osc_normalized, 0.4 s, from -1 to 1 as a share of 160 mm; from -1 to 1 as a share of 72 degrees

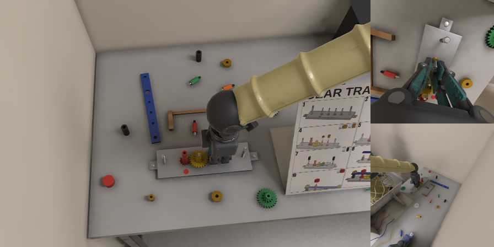R 670 57 36, 1 0 -100, -97 26 -1, 14. Camera 392 237 829, 44 -14 -89, -34 -94 -2

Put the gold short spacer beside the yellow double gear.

[0.000, 0.000, 0.000, 0.002, 0.000, 0.000, 0.48]
